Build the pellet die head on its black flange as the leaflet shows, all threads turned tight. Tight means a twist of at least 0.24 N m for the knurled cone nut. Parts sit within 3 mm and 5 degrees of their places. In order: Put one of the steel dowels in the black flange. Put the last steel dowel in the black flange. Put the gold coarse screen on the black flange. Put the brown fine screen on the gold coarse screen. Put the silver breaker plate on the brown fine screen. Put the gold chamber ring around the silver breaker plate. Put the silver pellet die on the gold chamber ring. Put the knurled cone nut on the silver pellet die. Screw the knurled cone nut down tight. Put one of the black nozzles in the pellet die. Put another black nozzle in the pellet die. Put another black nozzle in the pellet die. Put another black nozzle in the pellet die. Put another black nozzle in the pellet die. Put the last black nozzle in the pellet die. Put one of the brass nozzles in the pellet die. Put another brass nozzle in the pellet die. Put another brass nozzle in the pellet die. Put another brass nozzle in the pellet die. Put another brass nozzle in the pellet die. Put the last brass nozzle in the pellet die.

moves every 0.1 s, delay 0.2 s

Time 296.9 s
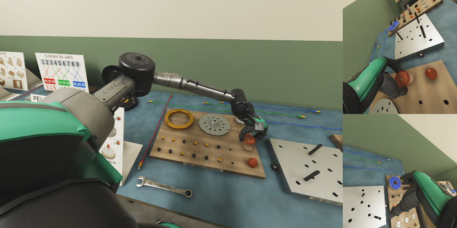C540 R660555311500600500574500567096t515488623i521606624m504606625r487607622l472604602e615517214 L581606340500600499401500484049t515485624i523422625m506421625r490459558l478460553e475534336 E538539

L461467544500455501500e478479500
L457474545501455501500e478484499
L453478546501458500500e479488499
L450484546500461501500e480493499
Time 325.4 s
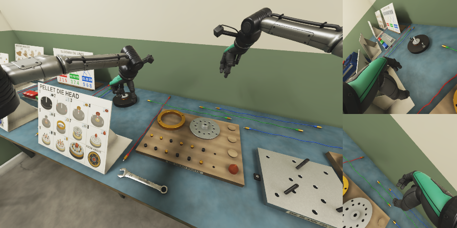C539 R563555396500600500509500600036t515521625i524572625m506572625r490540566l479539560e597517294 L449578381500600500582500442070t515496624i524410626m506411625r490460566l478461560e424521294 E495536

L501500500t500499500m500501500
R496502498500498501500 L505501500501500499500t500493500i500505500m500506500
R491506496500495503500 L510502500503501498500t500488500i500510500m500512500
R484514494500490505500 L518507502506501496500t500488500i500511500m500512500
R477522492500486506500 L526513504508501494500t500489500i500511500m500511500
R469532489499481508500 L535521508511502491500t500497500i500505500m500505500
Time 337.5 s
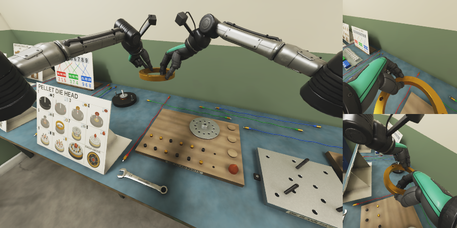C539 R497553376463589474444501583013t517536623i523565625m507564626r490543556l478541551e580524303 L476552407543585531558500419010t510468624i520446623m503441625r490457556l478458551e430521295 E495536

R520541499501492500500e508522499 L511540492500493500500i496515492m505518489e505511503
R520546499501492500500t503537479e506524499 L511544491500492499500e507514505
R520547499501492500500e504525499 L511544491499492499500e509517505
R518546500500493500500e501524499 L510543492499493499500m498517491e512518504
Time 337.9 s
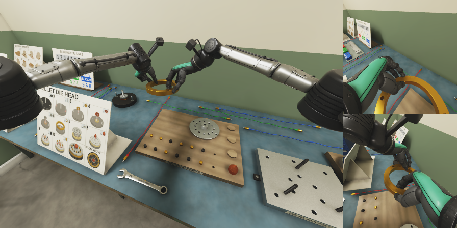C539 R503567377465589471437501578013t517536623i523565625m507563626r490543556l478541551e584532303 L479567405540585535565501424009t513468624i525446623m502442625r490457556l478458551e430525296 E495536

R517546499500493500500e498523500 L510544492500494500500e514519504
R515544499501494500500e496522500 L509543492500494500500e514519504
R513542499501495499500e494521500 L508540492500495500500t511457475m504519489e514520503
R510538499501496500500e493519500 L506536493500496500500e513519502
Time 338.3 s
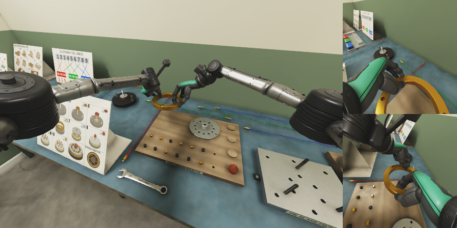C539 R511589377469589467428501570013t516536623i523565625m507563626r490543556l478541551e584541303 L484588402536585539573501432009t513468624i522446623m500442625r490457556l478458551e435532297 E495536

R508534498501497500500e493516501 L505532494500497499500e512518502
R505528498501498500500e493513500 L503526496499498499500e510515501
R503523498500498500500e492511500 L502521496e510513500
R502517499 L500516497500499500500e507510500
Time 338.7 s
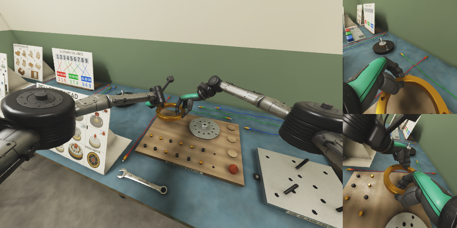C539 R515603377470589466425501566013t516536623i523565625m507563626r490543556l478541551e581549303 L486603401534585541576501435009t514468624i523445623m503441625r490457556l478458551e440540298 E495536

R501513499 L500512497
R501510498 L500509497
R500508498 L499507498
R500507499 L499506498
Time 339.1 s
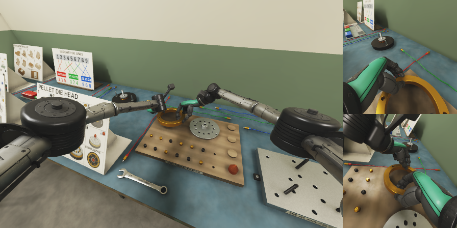C539 R516613377471589465424501565013t516536624i523565625m507563626r490543556l478541551e578554303 L487612401533585542577501437009t514467624i523445623m503441625r490457556l478458551e444545298 E495536

R500507499 L499505498
R501505498 L500504498t509458476i497517492
R500504498 L500505498
R501502499 L500506498
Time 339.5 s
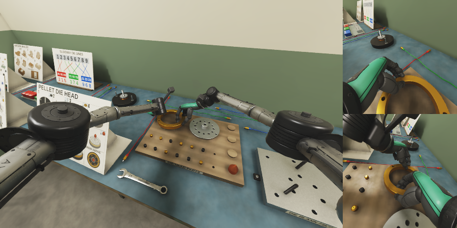C539 R516617377471589465424501565013t516536624i523565625m507563625r490543556l478541551e576556303 L487616401533584542577501437009t514468624i523445623m503441625r490457556l478458551e445548298 E495536

Li500514494
hold
hold
R500501500500500499500t502530486i498483494m498482491 L499507500t507465484i499511495m502516491
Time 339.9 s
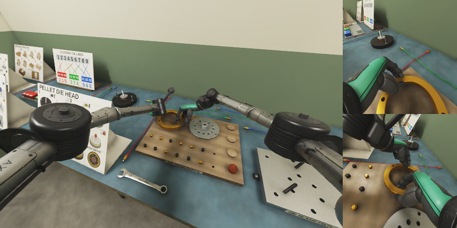C538 R516618378471589465424500565013t516535624i523564625m507563625r490543556l478541551e575557304 L487616402533584543577502437009t513468624i521445623m503441625r490457556l478458551e445548298 E495536

Rt500511497i500494499m499494498 L499506499t502488497i499504499m501505498
Rt500499500i500501500m501500500 Lt499500500i499499500m498500500
R500498501m501501500 Lt500500499i499498500m497499500
Rt500499500i500502500m501502500 L499508499t500500499i500496501m498498500
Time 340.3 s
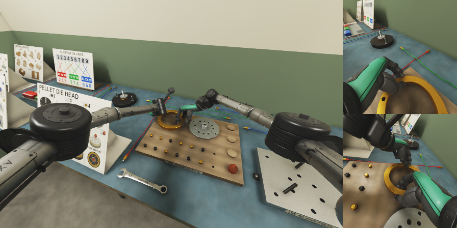C538 R516619377471589466424501565015t515534624i523565626m506563625r490543556l478541551e575557304 L487616402533584543577501437011t513470624i522446623m506441625r490457556l478458551e445549298 E495536

R500500500t500499500i500502500m500502500 L499510499t501500499i500495501m499497500
Rt500494500i500506500m500505500r500499501l500499501 Lt501504499i500490502m500494500r500501501l500501501
R500502501t500492500i500506500m499505500r500499502l501498503 Lt502506500i501482503m501492500r500501502l501503503
Ri500504500m499502500r500499505l501498505 Lt502505501i501478504m502494500r500502506l500501504
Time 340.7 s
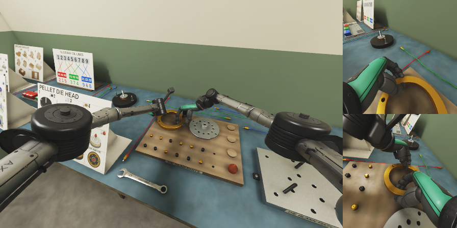C538 R516618378471589466424501565020t515532624i523567626m507566626r490543556l478541551e575557304 L487616402534584543577501437015t513472624i522446622m503438625r490457556l478458551e446549299 E495536

Rt500497500i500499500r500499504 Lt501501501i502481503m502497500r500501504l501501503
Ri500497500r500499507 Li501498501m501497502r500501507l501500505
Rl500500502 L501502498i501505500m501496502r500501505
Rr500499504 Li500507500m502495502r500501504l500500504
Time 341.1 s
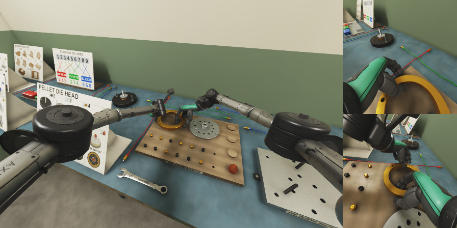C539 R516619377472589465424501565031t515525624i523571626m506569626r490541561l479539556e575557303 L486618401533584542577501437033t515477624i523424626m505434624r490459561l478461555e446550298 E495536

R500500501r500500502l500500502
Lm501496501r500500501
Rl500500502
Lm500496501
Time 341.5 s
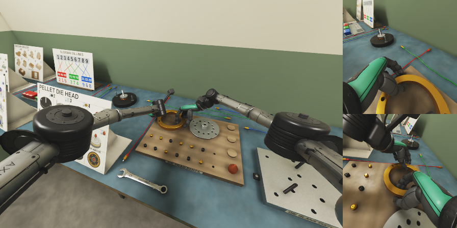C538 R516619378472589465424501565030t515524624i523569626m506569626r490540566l478539558e575557304 L486618401533584542577501437030t515476624i523431626m507432625r490460566l478461559e446550298 E495536

hold
R500501500 L500503499m500496502
R500502501 L501505499
L501506498
hold
Rm500501500 Lm499497502
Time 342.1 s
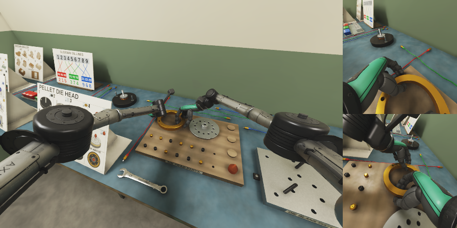C538 R516619378471589465424501565030t515524624i523569626m506569626r490540566l478539559e574557304 L487618401533584542578501437030t515476624i523431626m507430625r490460566l478461559e446550298 E495536

hold
Lm499498502
Rm500501500
R500501501 Lm498498501
R500502502m500501500
Lm498499501
hold
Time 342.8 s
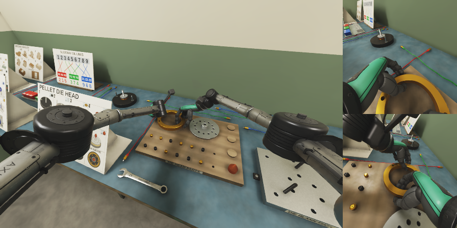C538 R516619378471589465424501565030t515524624i523569626m506569625r490540566l478539559e574557304 L487618401533584542577501437031t515476624i523431626m507430625r490460566l478461559e446550298 E495536

hold
Rt500505500i500495500m500496501 Lt500495500i500506500m500504501
Lm500505500
Ri500494500m500496500 Lt500495500i500506500m500505500
Rt500504500i500494500m500494500 Lt500496500i500506500m499506500
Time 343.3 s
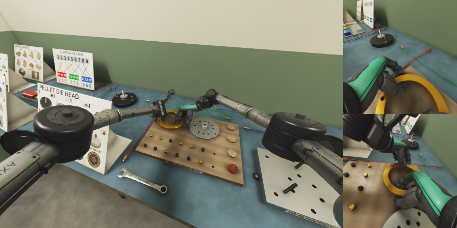C538 R516619378471589466424501565028t515525624i523568626m507568625r490540566l478539559e574557304 L487618402533584543577502437029t515475624i523432626m506430625r490460566l478461559e446550298 E495536

Rt500504500i500494500 Lt500501500i500506500
Rt500499500i500499500m500495500 Lt500501500i500506500m499506500
Rt500506498i500495498m499497498 Li500507499m499507499
Rt502523492i498486495m499489495r500500498l501500498 Li500501499m499507499
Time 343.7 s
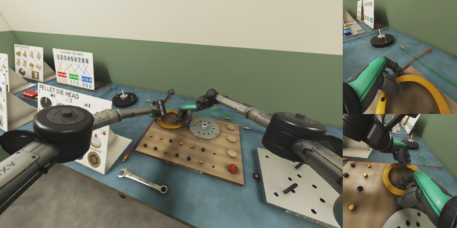C538 R516619378471589466424501565018t515530625i524563626m507563626r490540566l478539559e574557304 L487618402533584543577502437021t515472625i524440626m507432626r490460566l478461559e446550298 E495536

Rt505538482i497479491m498483491r500500497
Rt506543477i496476490m498480490l501501497 Lm499506500
Rr500500497
Rr500500497l501500498 Lm500506500
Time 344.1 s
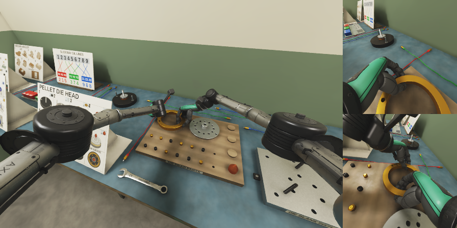C538 R516619378471589466424501565015t515531624i524561626m507561625r490540565l479539558e574557304 L486618402533584543578502437020t515474625i524443626m507436625r490460566l478461559e446550298 E495536

Rr500500497l500500498 Lm500506500
Rr500500497l500500498 Lm499507499
Lm499506500
Rr500501497l500501498 Lm499506499
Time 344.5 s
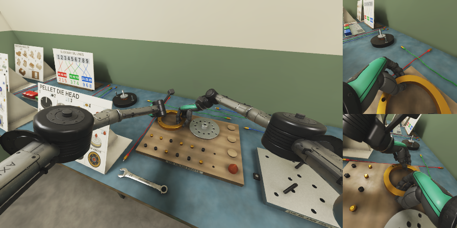C538 R515619378471589465424500565014t513531624i522560625m500560624r490540561l479540555e574557304 L486618402533584543578502437018t515474625i524442625m507440626r490460566l478461559e446550298 E495536

Lm499506499
Lt502482495i499507498m499508496r500500499l501500499
Ri498477489m505480490r499501498l500501498 Lt504466487i497515494m498515492r500500497l501500497
Lt506454477i496521490m498521487
Lm499522487r500500497l501500497
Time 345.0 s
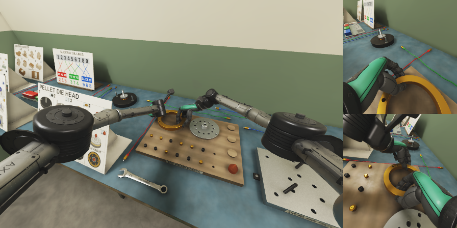C538 R515619378471589465424500565014t513531624i522560626m500560624r490541557l479541552e574557304 L486618402533584543578501437015t515473625i524443625m507443626r490460566l479461559e446550298 E495536

Li497522489r500500497l500500498
Rt509542477i504478491r500501500 Lt507458478r500500497l500500498
Lt507458478r500500497l500500498
hold
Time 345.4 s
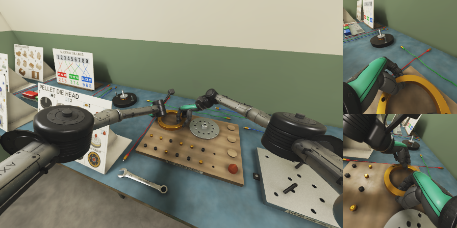C538 R515619378471589465423500564014t511531624i516560625m499560624r490542556l478542551e574557304 L487618402533584543577501437012t514470624i521443625m505443625r490460562l479461556e446550298 E495536

Lr500499497l500499498
Rt508542477i504477490
hold
Lt506458478r499499499l500499499
L501505499t503475491i499513495m500513494r500499499
L500502500t500498500i500501500m500501500r500500501l500500501
Rt507542477 L499500500t500501500i500499500m500499500r500501501l500501501
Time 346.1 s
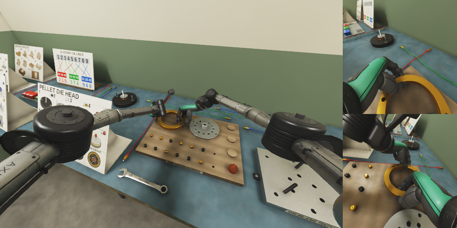C538 R515619378471589465424500564014t511532624i516560625m500561624r490543556l478542551e574557304 L487618402533584543577501437012t514470624i522443625m505443625r490459557l478459552e446550298 E495536

Lt500501500i499498500m500498500
L500500500499500502500t500501499i499498499m500498499
L502500500498500506500t500501500i500498500m500498500
L504500500497499509500t500505499i501492500m500491500r500500502l501500502
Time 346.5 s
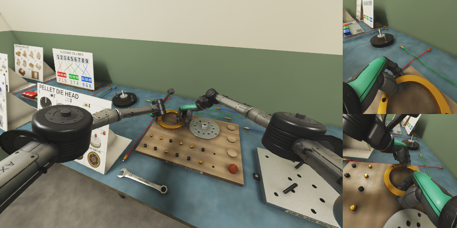C538 R515619378471589465424500565014t510532624i516560625m500561624r490543556l478542551e574557304 L486617401534584542577501437016t514473625i522441625m505442625r490459558l478460553e446550298 E495536

Rt507542478 L505501500496499511500t501505500r500500504
L504501500497500510500t501502500i502494500m501493500l501502503e520509497
L502502500t501499500l501502503e510509497
Lt500498500r500500502e502506499
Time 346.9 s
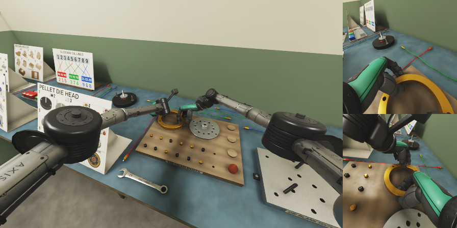C538 R516619378471589465424501565014t510532624i516560625m500561624r490543556l478542551e574557304 L487617401526588539578505437025t514476624i522436625m505436625r490460559l478460554e452550298 E495536

Li500499500r500500502l500500502
Rt506542478 Lr500500502
Lr500500502l500500501
Lr500500502l500500501
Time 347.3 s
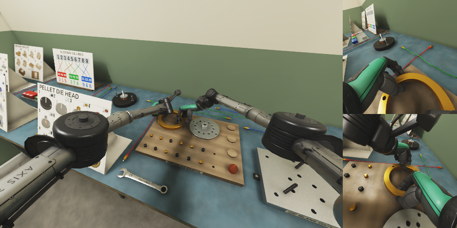C538 R516619378471589465424501565014t510532624i516560625m500561624r490543556l478542551e574557304 L487618401520591537577509437029t515476624i524432625m506431625r490460563l479462557e455553297 E495536

hold
Ll500499501
L501501501
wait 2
Rt505541478m505479489
hold
